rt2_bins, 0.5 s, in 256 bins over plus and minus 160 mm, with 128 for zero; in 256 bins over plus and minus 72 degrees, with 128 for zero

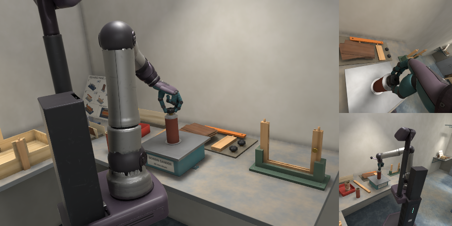R 367 276 1053, 0 1 -100, 90 -44 -1, 26, tips 8 27 123, 26 67 125, 6 69 125, -10 43 56, -22 42 51. Base. Camera -180 -762 1427, 44 84 -32, 87 -49 -9

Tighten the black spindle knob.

0 128 127 128 128 128 118 228 132 129 127 128 127 128 128 127 128 128 128 128 128 128 128 128 128 128
